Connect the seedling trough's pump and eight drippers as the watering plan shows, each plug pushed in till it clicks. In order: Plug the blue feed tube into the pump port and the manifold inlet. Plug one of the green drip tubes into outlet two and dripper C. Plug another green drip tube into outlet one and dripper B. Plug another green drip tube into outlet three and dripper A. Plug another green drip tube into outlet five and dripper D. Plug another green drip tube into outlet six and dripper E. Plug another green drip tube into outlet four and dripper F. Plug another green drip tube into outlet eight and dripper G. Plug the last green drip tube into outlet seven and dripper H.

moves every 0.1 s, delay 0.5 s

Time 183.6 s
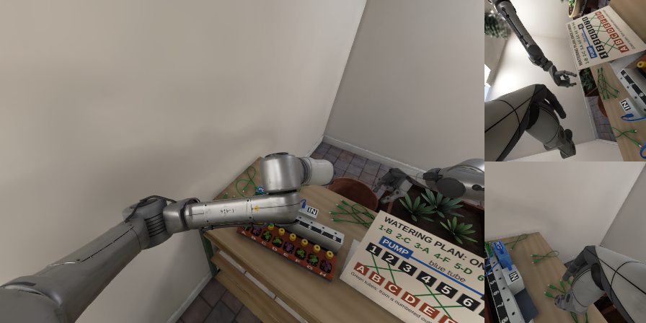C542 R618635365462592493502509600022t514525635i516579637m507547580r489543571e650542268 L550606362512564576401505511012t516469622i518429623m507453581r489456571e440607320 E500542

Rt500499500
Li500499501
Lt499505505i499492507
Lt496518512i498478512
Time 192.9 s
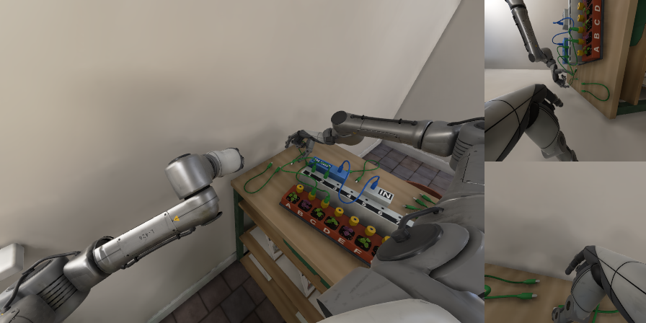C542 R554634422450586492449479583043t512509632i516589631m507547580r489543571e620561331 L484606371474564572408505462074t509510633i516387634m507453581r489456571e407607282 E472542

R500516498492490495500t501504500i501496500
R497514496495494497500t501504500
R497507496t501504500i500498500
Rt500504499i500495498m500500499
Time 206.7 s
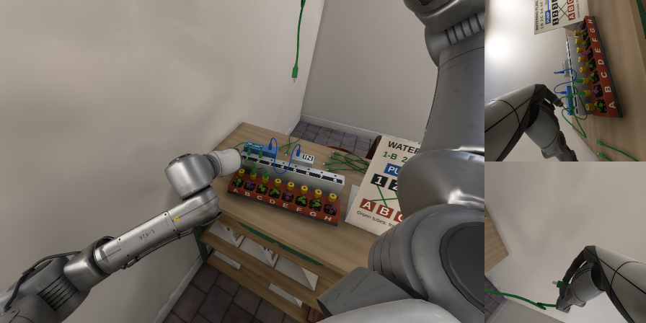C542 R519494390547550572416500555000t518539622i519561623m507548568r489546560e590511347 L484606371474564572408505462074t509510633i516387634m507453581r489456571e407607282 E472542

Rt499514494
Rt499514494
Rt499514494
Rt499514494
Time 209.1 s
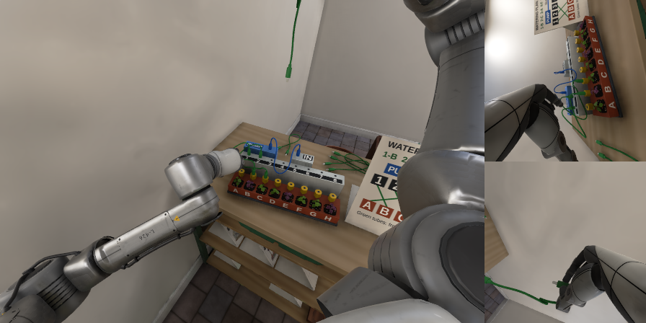C542 R519494390547550572416500555000t518539622i519561623m507548568r489546560e590511347 L484606371474564572408505462074t509510633i516387634m507453581r489456571e407607282 E472542

Rt498514494
Rt498514494
Rt498514494
Rt498514495
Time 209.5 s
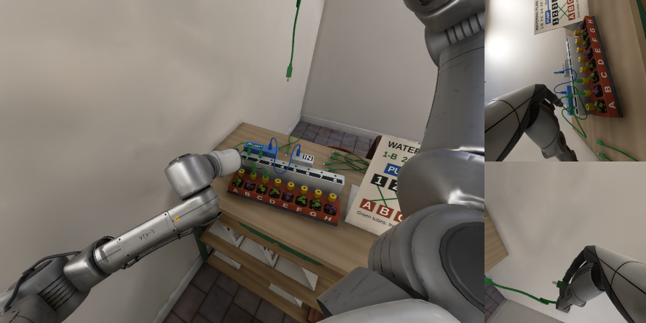C542 R519494390547550572416500555000t518539622i519561623m507548568r489546560e590511347 L484606371474564572408505462074t509510633i516387634m507453581r489456571e407607282 E472542

Rt498514495
Rt498514494
Rt498514494
Rt498514494
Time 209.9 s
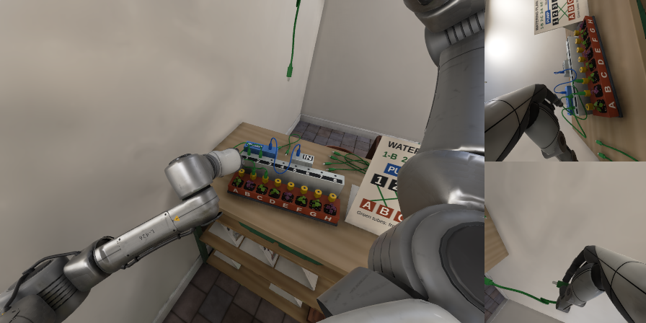C542 R519494390547550572416500555000t518539622i519561623m507548568r489546560e590511347 L484606371474564572408505462074t509510633i516387634m507453581r489456571e407607282 E472542

Rt498514494
Rt498514494
Rt498514494
Rt498514494
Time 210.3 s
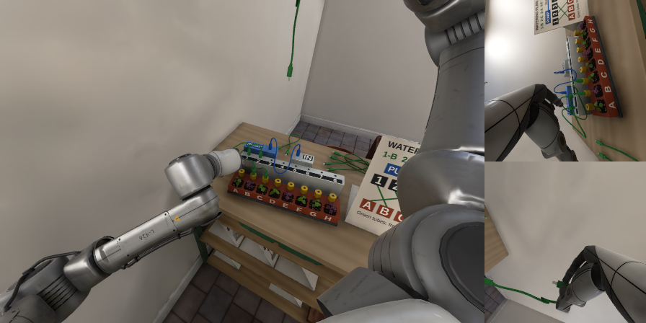C542 R519494390547550572416500555000t518539622i519561623m507548568r489546560e590511347 L484606371474564572408505462074t509510633i516387634m507453581r489456571e407607282 E472542

Rt498514494
Rt498514494
Rt498514494
Rt497514494
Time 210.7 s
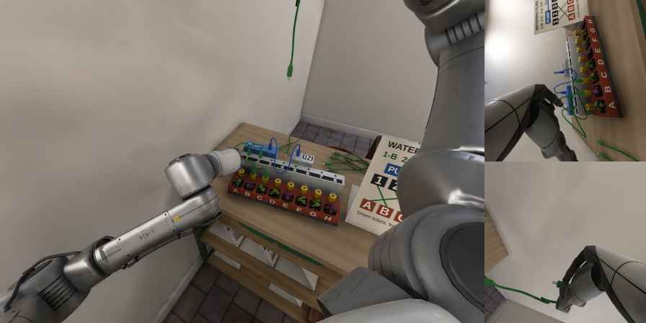C542 R519494390547550572416500555000t518539622i519561623m507548568r489546560e590511347 L484606371474564572408505462074t509510633i516387634m507453581r489456571e407607282 E472542

Rt497514494
Rt497514494
Rt497514494
R497499501t497514494
R494499505t497514494
R492499508t497514494
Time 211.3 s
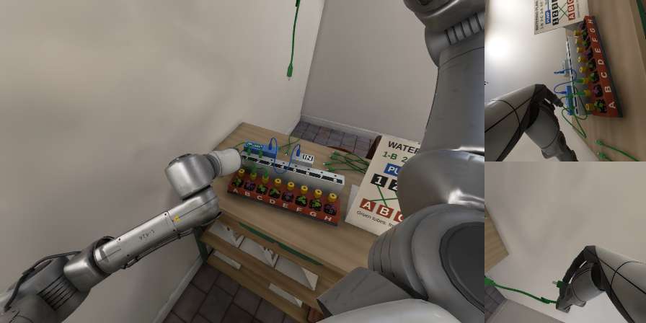C542 R519494390547550572416500555000t518539622i519561623m507548568r489546560e590511347 L484606371474564572408505462074t509510633i516387634m507453581r489456571e407607282 E472542

R492499508t497514494
R493499508t497514494
R493499507t497514494
R495499504t497514494
Rt497514494
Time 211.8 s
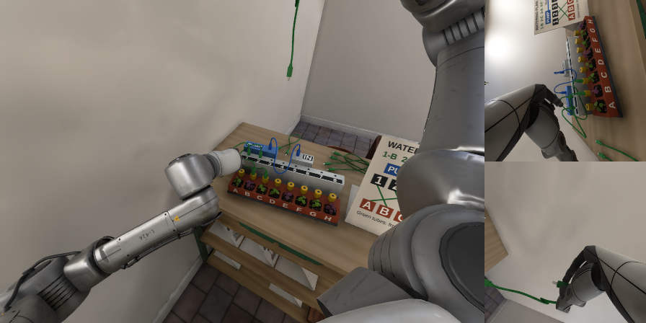C542 R518494391547550572416500555000t518539622i519561623m507548568r489546560e589511348 L484606371474564572408505462074t509510633i516387634m507453581r489456571e407607283 E472542

Rt497514494
R500498497t497514494
Rt497514494
Rt497514494
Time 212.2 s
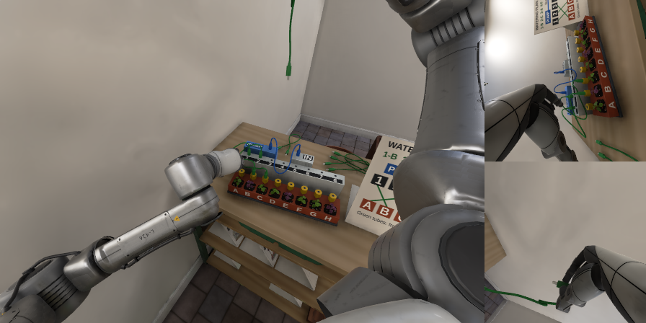C542 R515494395547550572416500555000t518539622i519561623m507548568r489546560e586512350 L484606371474564572408505462074t509510633i516387634m507453581r489456571e407607282 E472542

Rt497514494
Rt497514494i502488494
Rt497514494
Rt497514494
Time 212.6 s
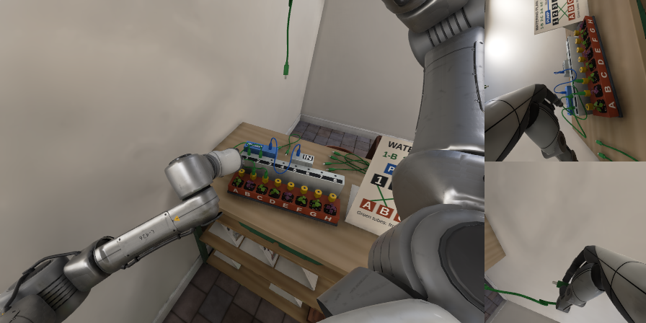C542 R515494395547550572416500555000t518539622i519561623m507548568r489546560e586512350 L484606371474564572408505462074t509510633i516387634m507453581r489456571e407607282 E472542

Rt497514494
Rt497514494
Rt497514494
Rt497514494
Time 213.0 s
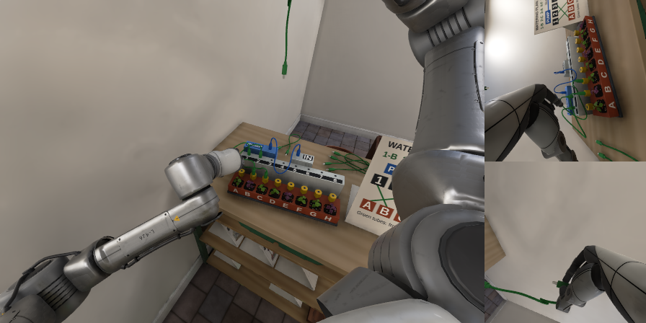C542 R515494395547550572416500555000t518539622i519561623m507548568r489546560e586512350 L484606371474564572408505462074t509510633i516387634m507453581r489456571e407607282 E472542

Rt497514494
Rt497514494
Rt497514494
Rt497514494
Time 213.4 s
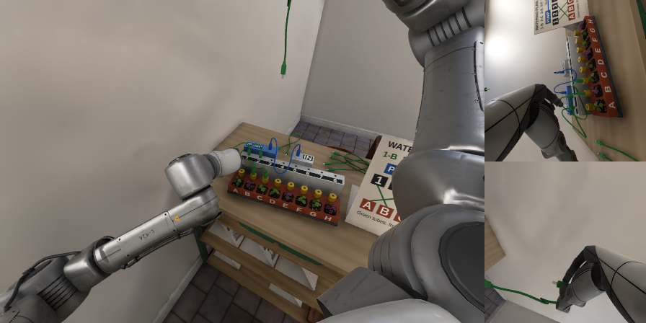C542 R515494395547550572416500555000t518539622i519561623m507548568r489546560e586512350 L484606371474564572408505462074t509510633i516387634m507453581r489456571e407607282 E472542

Rt497514494
Rt497514494
Rt497514494
Rt497514494
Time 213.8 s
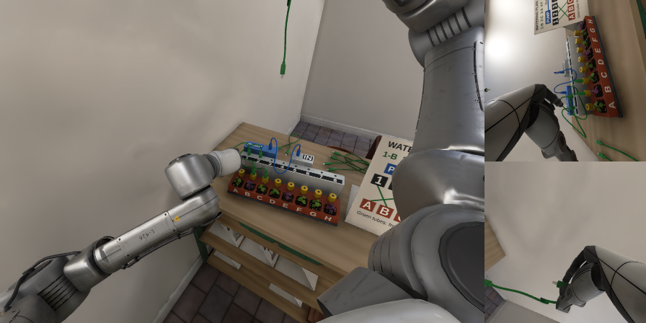C542 R515494395547550572416500555000t518539622i519561623m507548568r489546560e586512350 L484606371474564572408505462074t509510633i516387634m507453581r489456571e407607282 E472542

Rt496514494
Rt496514494
Rt496514494
Rt496514494 E500498
Rt496514494 E500483
Rt496514494 E500461
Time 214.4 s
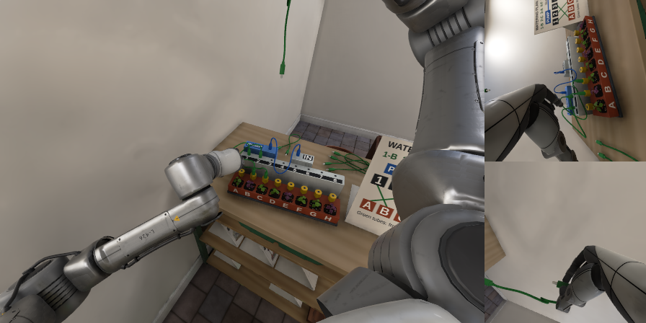C542 R515494395547550572416500555000t518539622i519561623m507548568r489546560e586512350 L484606371474564572408505462074t509510633i516387634m507453581r489456571e407607282 E472542

Rt496514494 E500443
Rt496514494 E500446
Rt496514494
Rt496514494
Rt496514494
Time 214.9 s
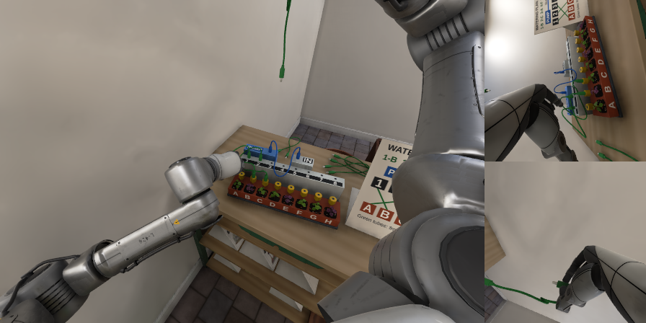C540 R515495395547550572416500555000t518539622i519561623m507548568r489546560e586512350 L484607371474564572408505462074t509510633i516387634m507453581r489456571e407607282 E472540

Rt496514494
Rt496514494
Rt496514494
Rt496514494
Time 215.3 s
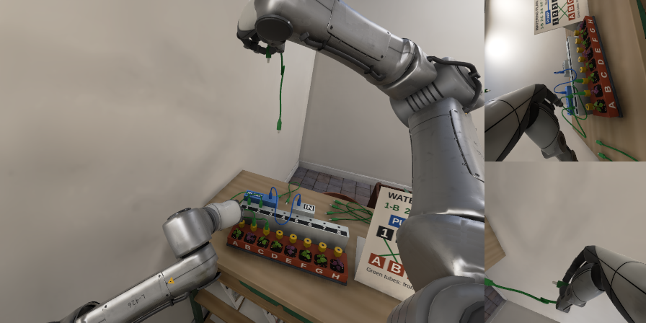C529 R515498393547550572416500555000t518539622i519561623m507548568r489546560e586515348 L484610369474564572408505462074t509510633i516387634m507453581r489456571e407611280 E472529

Rt496514494 L503497500502501499500t501495501i500503501
Rt496514494 L512494502505503497500t501491501i500507501
Rt496514494 L522491504508505495500t502489500i500509501
Rt496514494 L530488507512507494500t502490500i500510500
Rt496514494 L536487509514508493500t502490500i500509500
Rt496514494 L539486511515510493500t502490500i500510500
Rt496514494 L540485512515511493500t502490500i500510500
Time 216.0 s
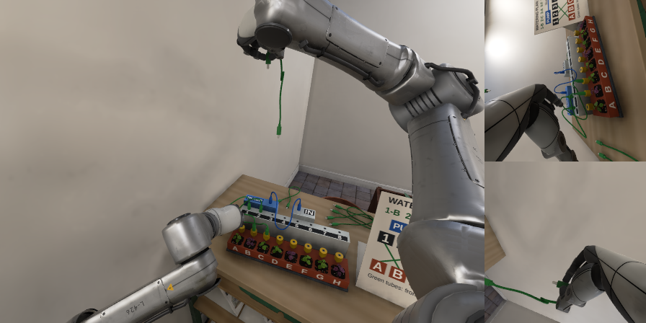C528 R515498393547550572416500555000t518539622i519561623m507548568r489546560e586516347 L485610369475564573407506463072t509509633i516388634m507453581r489456571e407611280 E472528

Rt496514494 L540484513515511493500t502490500i500511500
Rt496514494 L540483514515512493500t502490500i500511500
Rt496514494 L540482515514513494500t502491500i500511500e518490513
Rt496514494 L540480516514514496500t501492500i500511500e512478521
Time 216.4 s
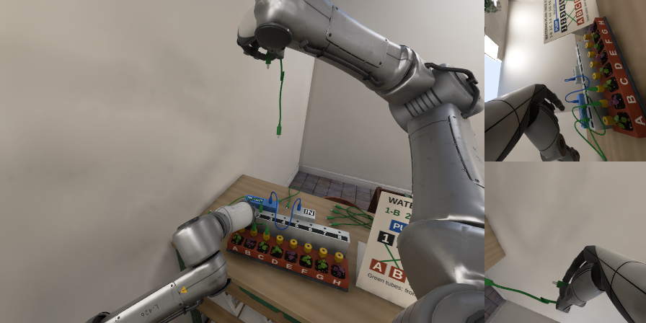C528 R515498393547550572416500555000t518539622i519561623m507548568r489546560e586516347 L496605373486554583406518473052t511495634i516401635m507453581r489456571e414614280 E472528

Rt496514494 L539478517513515497500t501493500i500505500e512471525
Rt496514494 L537476517512517498500t500498500i500502500e515467526
Rt496514494 L534472516510518500500t500494499i501511498m500500499r500500499
Rt496514494 L530468514507518503500t500501500i500502500r500500501
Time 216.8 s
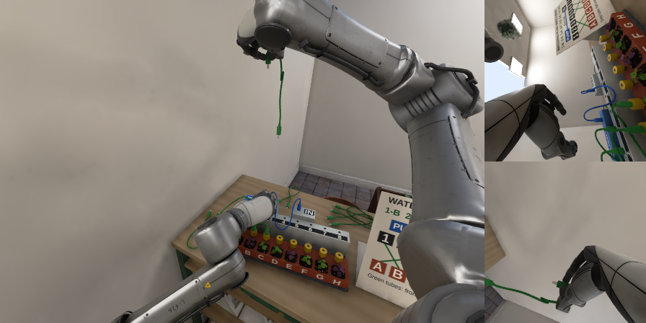C528 R515498393547550572416500555000t518539622i519561623m507548568r489546560e586516347 L514599379504537593405531492033t513483634i516415635m507453581r489456571e424617281 E472528

Rt495514494 L524463512503518505500t500499500i499501500r500500501
Rt495514494 L514458508499517508500t501488497i501511497m500500499r500500499
Rt495514494 L503455503495514510500t500501500i500499500m500500501r500500499
Rt495514494 L493453498492511512500t500502501m500500501r500501500e487396518
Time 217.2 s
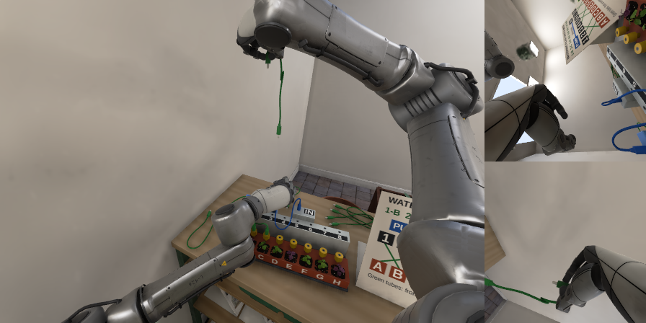C528 R515498393547550572416500555000t518539622i519561623m507548568r489546560e586516347 L531589387525520595408534517020t515474634i516423636m507453581r489456571e430606291 E472528

Rt495514494 L487454492490508514500i499492502r500500501e488394507
Rt495514494 L482456488488504515500e493397497
Rt495514494 L479459486487501515500e499404488
Rt495514494 L478462486488498514500e504412482
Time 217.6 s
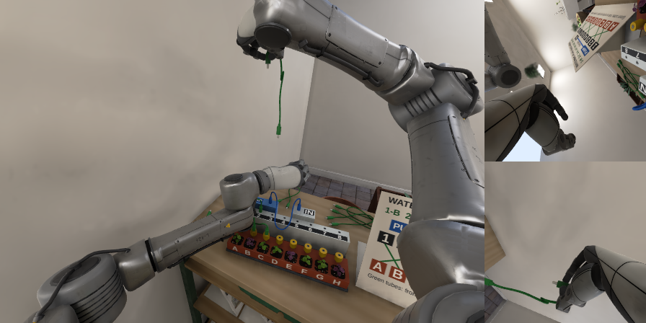C528 R515498393547550572416500555000t518539622i519561623m507548568r489546560e585515347 L542576392546517587413527541013t515471633i517430635m507453579r489456571e432581303 E472528

Rt495514494 L479467486489497514500e510424478
Rt495514494 L481472490491496512500e516439479
Rt495514494 L486479496493497510500e520458484
Rt495514494 L491486500496498508500e519476491
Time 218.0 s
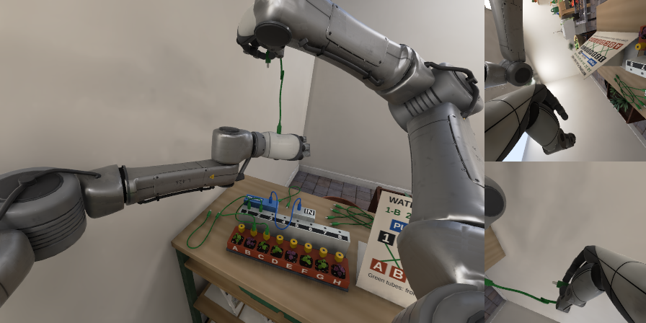C528 R515498392547550572416500555000t518539622i519561623m507548568r489546560e586515347 L538559389551537578414517548017t515473634i517426636m507453580r489457571e426540306 E472528

Rt495514494 Le512490497
Rt495514494 L499498499499499501500
Rt495514494
Rt495514494 L499499498
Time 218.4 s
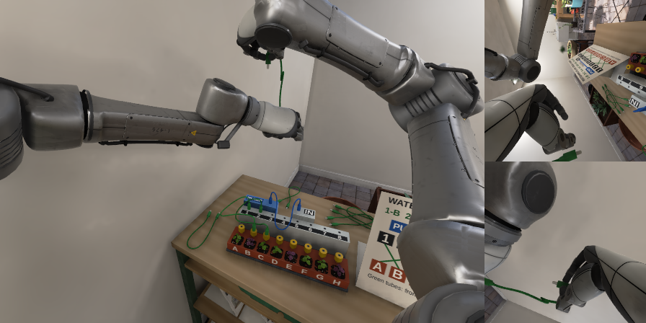C528 R515498393547550572416500555000t518539622i519561623m507548568r489546560e586516347 L529546385539557572410507543017t515473634i517426636m507453580r489457571e428509298 E472528

Rt495514494
Rt495514494
Rt495514494
Rt495514494
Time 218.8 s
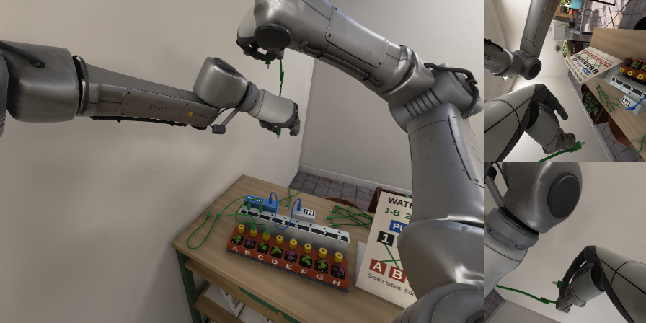C528 R515499393547550572416500555000t518539622i519561623m507548568r489546560e585516347 L527543385534562571409503541017t515473634i517426636m507453580r489457571e432502295 E472528

Rt495514494
Rt495514494
Rt495514494
Rt495514494 L496500503
Rt495514494 L490501511
Rt495514494 L491502518501500500500
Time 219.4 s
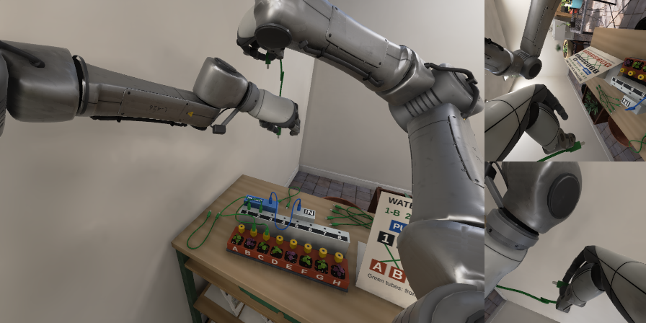C528 R515498393547550572416500555000t518539622i519561623m507548568r489546560e586516347 L527543385534562571409503541017t515473634i517426636m507453580r489457571e432502295 E472528

Rt495513494 L496503521
Rt495513494 L501502518
Rt495514494 L504501513
Rt495514495 L503500506
Rt495514495
Rt495514494
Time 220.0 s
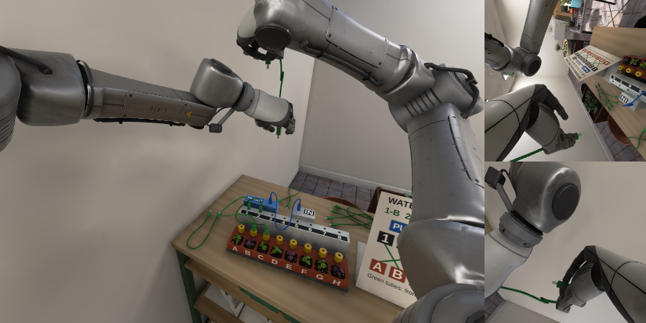C528 R515498393547550572416500555000t518539622i519561623m507548568r489546560e586516347 L524544390534562571409503541017t515473634i517426636m507453580r489457571e434504297 E472528

Rt495514494
Rt495514494
Rt495514494 L500499498
Rt495514494
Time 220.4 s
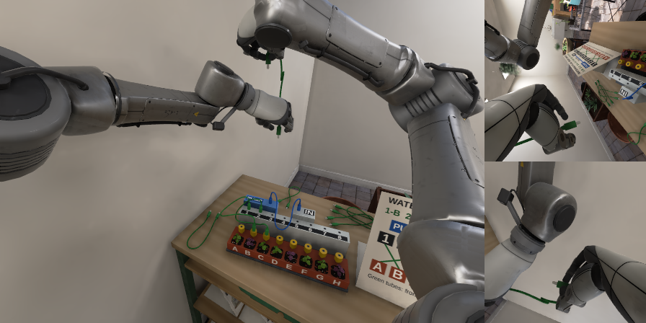C528 R515498393547550572416500555000t518539622i519561623m507548568r489546560e585516347 L525545396534562571409503541017t515473634i517426636m507453580r489457571e439509299 E472528

Rt495514494
Rt495514494
Rt495514494
Rt495514494
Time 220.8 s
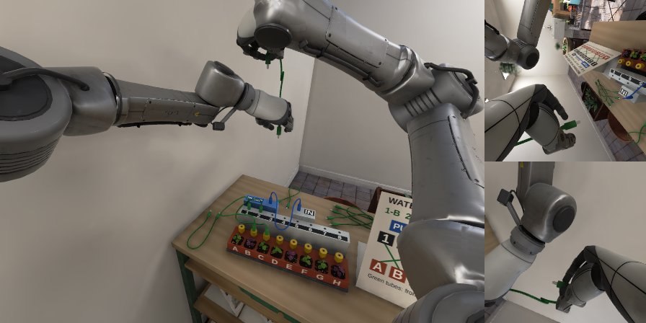C528 R514498393547550572416500555000t518539622i519561623m507548568r489546560e586516347 L525545396534562571409503541017t515473634i517426636m507453580r489457571e440509300 E472528

Rt495514494
Rt495514494
Rt495514494 Lt501497500i500502500
Rt495514494 Lt501494500i500506500
Rt495514494
Rt495514494 Lt501495500i500506500
Rt495514494 Lt501496500i501506500
Rt495514494 Lt501496500i501506500
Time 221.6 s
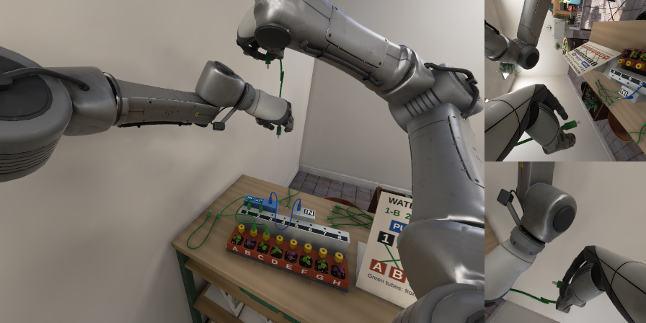C528 R515498393547550572416500555000t518539622i519561623m507548568r489546560e586516347 L525545396534562571409503541017t515472634i517426636m507453580r489457571e440509299 E472528

Rt495514494 Lt501496500i501506500
Rt495514494 Lt500496500i500506500
Rt495514494 Lt501492498i501509497m500500499r500500499
Rt495514494 Lt502476490i504525488m500500497r500500497
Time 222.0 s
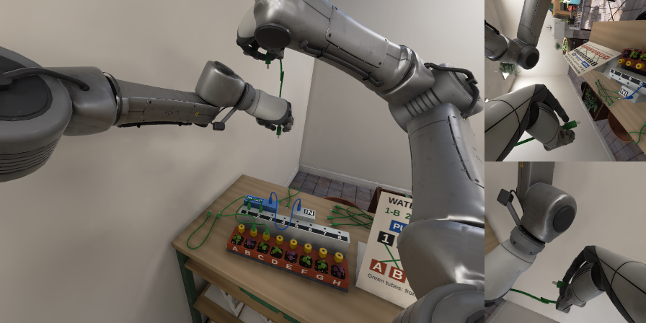C528 R515498393547550572416500555000t518539622i519561623m507548568r489546560e586516347 L525545396534562571409503541007t516466634i517433636m507453580r489457571e440509299 E472528

Rt495514494 Lt505461480i508537477m500500496
Rt495514494 Lt506458477i508539475r500500497
Rt495514494 Lt506458477i507539475m500500497r500500497
Rt495514494 Lt506458477m500500497r500500497
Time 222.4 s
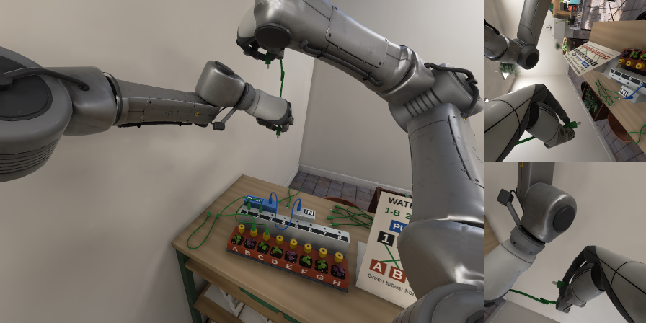C528 R515498393547550572416500555000t518539622i519561623m507548568r489546560e586516347 L525545396534562571409503541002t516464635i517438637m507453580r489457571e440509299 E472528

Rt495514494 Lt506459477m500500497r500500497
Rt495514494 Lt506459478m500500497r500499497
Rt495514494 Lt506459478i509540475m500500497r500499497
Rt495514494 Lt505460478m500500497r500499497
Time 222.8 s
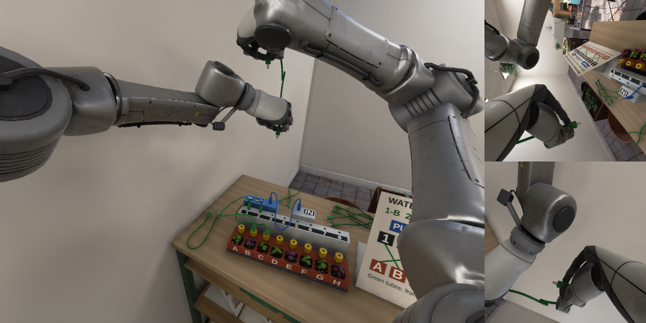C528 R515498393547550572416500555000t518539622i519561623m507548568r489546560e586516347 L525545396534562571409503541000t517462634i518440635m507453576r489456568e440509299 E472528

Rt495514494 Lt505459478m500500497
Rt495514494 Lt505459478m500500497r500499498
Rt495514494 Lt505459478m500499497
Rt495514494 Lt505459478r500498499
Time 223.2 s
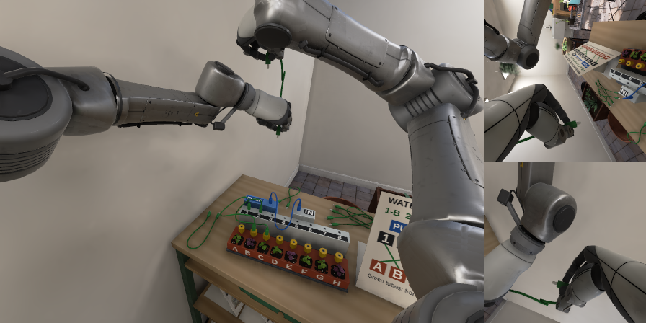C528 R515498393547550572416500555000t518539622i519561623m507548568r489546560e586516347 L525545396534562571409503541000t517461634i518439635m507452573r489456564e439509299 E472528

Rt495514494i503487493 Lt505459478
Rt495514494 Lt505459478
Rt495514495 L500499497t505459478
Rt495514494i501488494 Lt505459478
Rt495514494i500489494 Lt505459478
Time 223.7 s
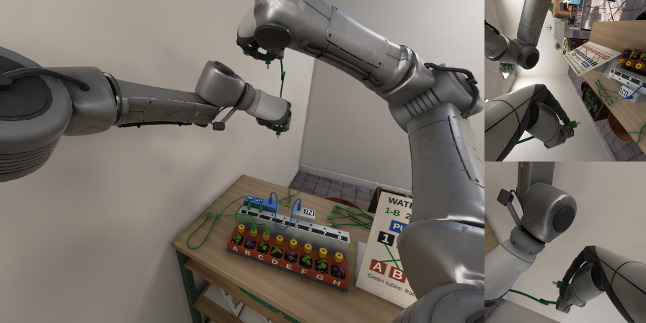C528 R515498393547550572416500555000t518539622i519561623m507548568r489546560e586516347 L525545396534562571409503541000t517461634i517439635m507452568r489454561e440509299 E472528

Rt495514494 Lt505459478
Rt495514494i501488494 Lt505459478
Rt495514494 Lt505460478
Rt495514494 Lt505460478
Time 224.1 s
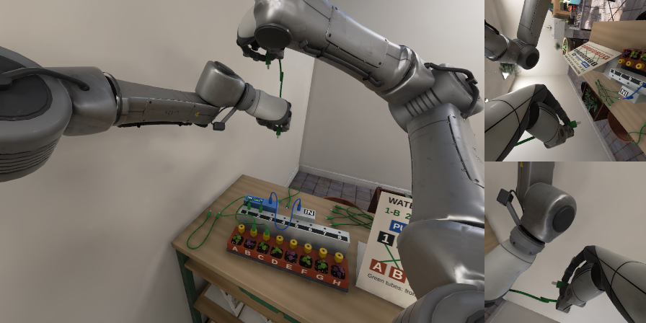C528 R515498393547550572416500555000t518539622i521561623m507548568r489546560e586516347 L526545396534562571409503541000t517461634i517439635m507451568r489453560e439509299 E472528

Rt495514495 Lt505459478
Rt495514495 Lt505459478
Rt495514494 Lt505459478
Rt495514494 Lt505460478
Rt495514494 Lt505460478e502508503
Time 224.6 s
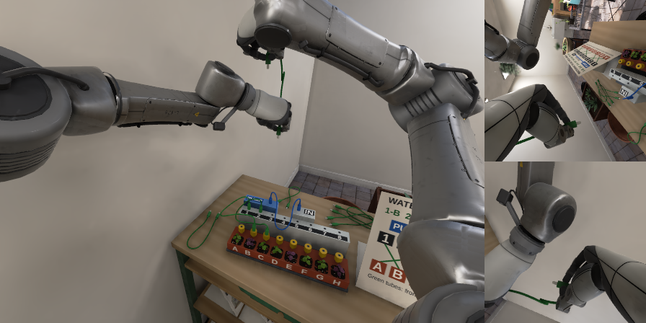C528 R515498393547550572416500555000t518539622i519561623m507548568r489546560e586516347 L526545396534562571409503541000t517461634i517439635m507451568r489453560e439509299 E472528

Rt495514494 Lt505459478e499513505
Rt495514494 Lt505459478e498517507
Rt495514494 Lt505459478e498518508
Rt495514494 L503502498t505460478
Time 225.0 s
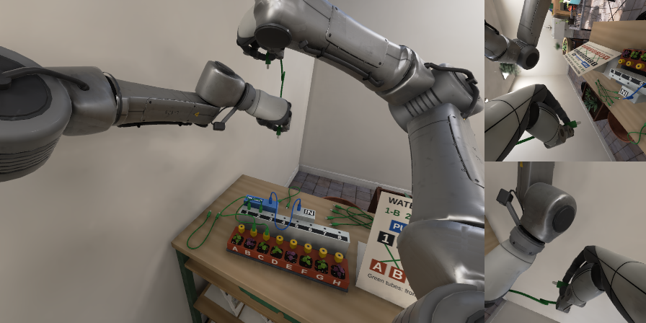C528 R515498393547550572416500555000t518539622i519561623m507548568r489546560e586516347 L526545396534562571409503541000t517461634i517439635m507451568r489453560e439509299 E472528

Rt495514494 L507506498t505460478
Rt495514495 L510509497t505459478
Rt495514495 L511509497t505459478
Rt495514494 L511509498t505459478
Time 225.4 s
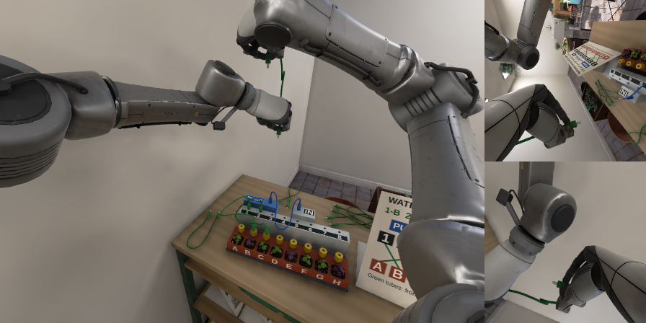C528 R515498393547550572416500555000t518539622i519561623m507548568r489546560e585515347 L526544396533562571409503541000t517461634i517439635m507451568r489453560e438512301 E472528

Rt495514494 L510509498t505460478
Rt495514494 L510509498t505460478
Rt495514494 L509508497t504460478e509513505
Rt495514494 L506505498t504459478e506512503
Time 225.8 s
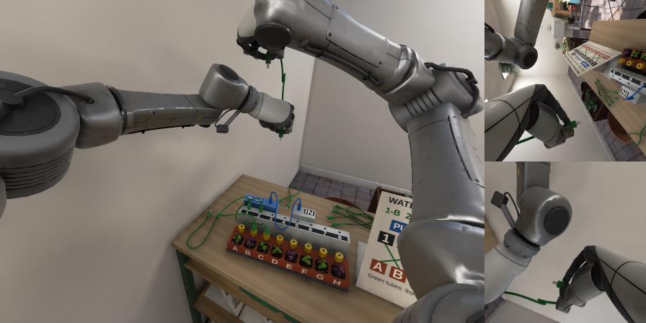C528 R515498393547550572416500555000t518539622i519561623m507548568r489546560e586515347 L528547396533562571409503541000t517461634i517439635m507451568r489453560e439516302 E472528

Rt495514494 Lt504459478e505509503
Rt495514494 Lt504460478
Rt495514494 Lt504460478
Rt495514494 Lt504460478
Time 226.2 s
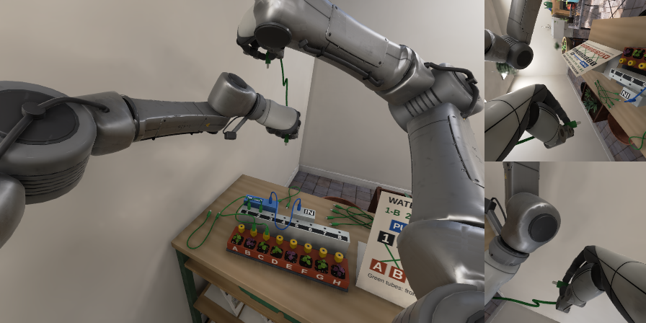C528 R515498393547550572416500555000t518539622i519561623m507548568r489546560e586515347 L533551396534562571409503541000t517461634i517439635m507451568r489453560e442518303 E472528

Rt495514494 Lt504460478
Rt495514494 Lt504460478
Rt495514495 Lt504460478
Rt495514495 Lt504460478
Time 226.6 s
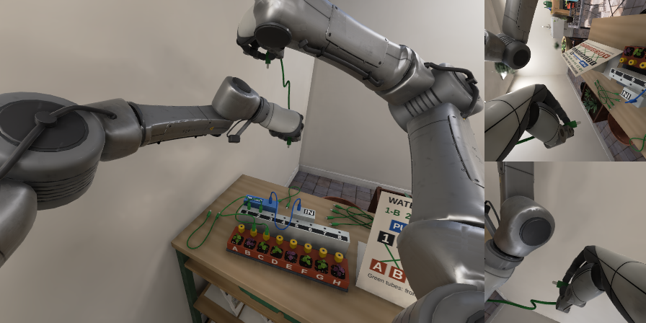C528 R514498393547550572416500555000t518539622i519561623m507548568r489546560e585515347 L534553396534562571409503541000t517461634i517439635m507451568r489453560e443521304 E472528

Rt495514494 Lt504460478
Rt495514494 Lt504460478
Rt495514494 Lt504460478
Rt495514494 Lt504460478i509541475
Rt495514494 Lt504460478
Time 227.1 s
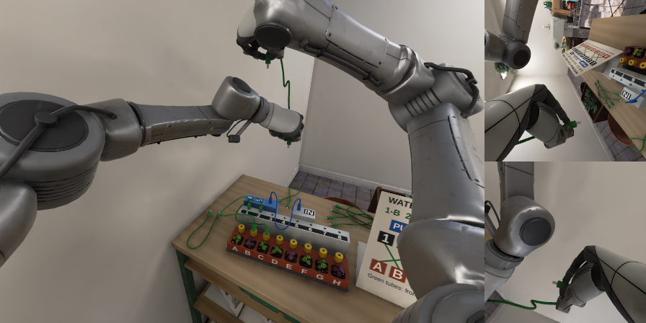C528 R514498393547550572416500555000t518539622i519561623m507548568r489546560e585515347 L534553396534562571409503541000t517461634i517439635m507451568r489453560e443521304 E472528

Rt495514494 Lt504460478
Rt495514494 L499505497t504460478
Rt495514494 L499512497t504460478i509541474
Rt495514494 L499517498t504460478
Rt495514494 L499518499t504460478
Rt495514494 L499518498t504460478
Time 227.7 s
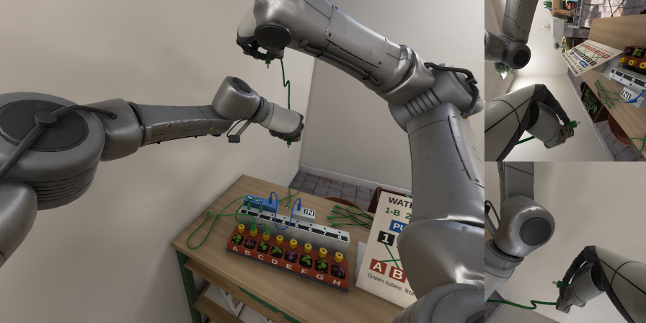C528 R515498393547550572416500555000t518539622i519561623m507548568r489546560e585516347 L534553396534562571409503541000t517461634i517439635m507451568r489453560e443521304 E472528

Rt495514494 L500516497t504460478
Rt495514494 L499511497t504460478
Rt495514494 Lt504460478
Rt495514494 L499499498t504460478
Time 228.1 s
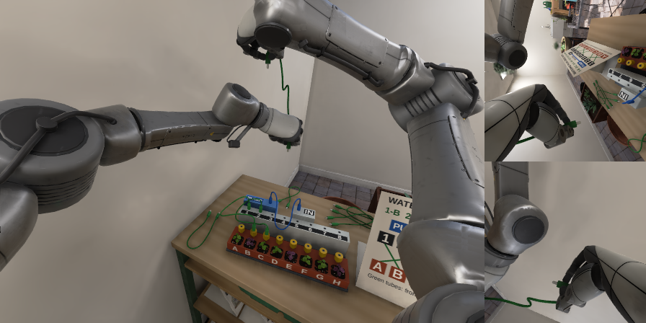C528 R514498393547550572416500555000t518539622i519561623m507548568r489546560e585516347 L534557396534562571409503541000t517461634i517439635m507451568r489453560e442523305 E472528

Rt495514494 Lt504460478
Rt495514494 Lt504460478
Rt495514494 Lt504460478
Rt495514494 Lt504460478
